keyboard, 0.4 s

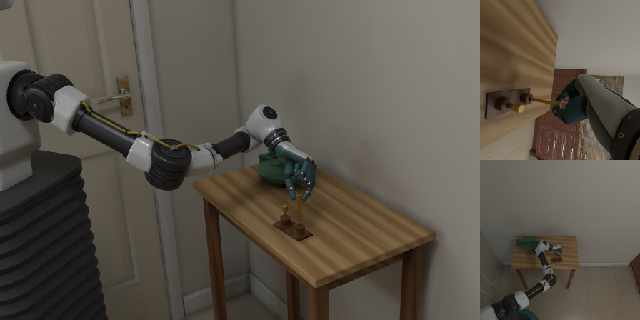R 110 696 1385, -13 74 -66, 98 2 -18, 3, tips 15 33 124, 16 59 125, 6 45 63, -10 42 56, -22 42 51. Base. Camera 810, -2 39 92, 100 6 0

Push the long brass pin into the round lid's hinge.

> r8 x3
